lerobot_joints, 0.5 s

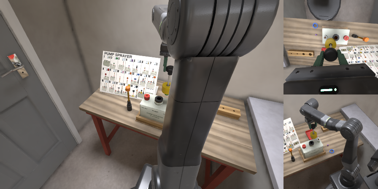R joints -26 16 76 0 87 -163, 476 132 344, 0 1 -100, -15 99 1, 42. Torso joints 366. Base. Camera -92 34 676, 69 30 -66, 40 -92 0
{"j1.pos": -25.9, "j2.pos": 16.4, "j3.pos": 76.1, "j4.pos": 0.4, "j5.pos": 87.4, "j6.pos": -162.6, "grip.pos": 38, "t1.pos": 366.2, "forward.pos": 0.0, "left.pos": 0.0, "turn_left.pos": 0.0}

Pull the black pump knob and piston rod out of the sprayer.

{"j1.pos": -15.5, "j2.pos": 21.4, "j3.pos": 74.6, "j4.pos": 0.2, "j5.pos": 83.9, "j6.pos": -122.3, "grip.pos": 29, "t1.pos": 366.3, "forward.pos": 0.0, "left.pos": 0.0, "turn_left.pos": 0.0}
